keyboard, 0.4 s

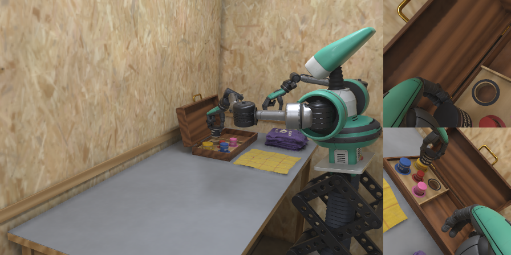R 461 489 2141, 0 100 0, -100 0 9, 50, tips 15 14 125, 24 79 126, 6 79 125, -10 40 66, -22 39 59. L 142 554 2011, 1 100 -1, 70 -1 -71, 43, tips 15 -16 125, 24 -74 126, 6 -74 125, -10 -43 56, -22 -41 51. Base. Camera 690, 1 26 96, 100 -2 0

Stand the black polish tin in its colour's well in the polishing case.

R> x1 L> d5 f25 w60 e2 x15
